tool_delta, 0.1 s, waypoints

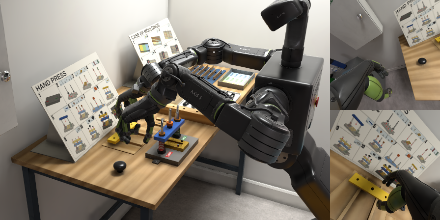R -127 751 1492, 1 100 0, -89 1 45, 50, tips 15 14 125, 24 79 125, 6 80 125, -10 40 66, -21 39 59. L -66 594 1049, 0 100 0, 100 1 -9, 36, tips 14 -21 124, 24 -72 125, 6 -72 126, -10 -40 66, -21 -39 60. Base. Camera 828, 1 43 90, 100 -2 0

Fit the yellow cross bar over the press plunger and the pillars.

R503504523499500500499t501500499m500500500r500500500l500500500 L501501499500500501499t500501500i500500500m500501499r500500500l500500499 B500500500
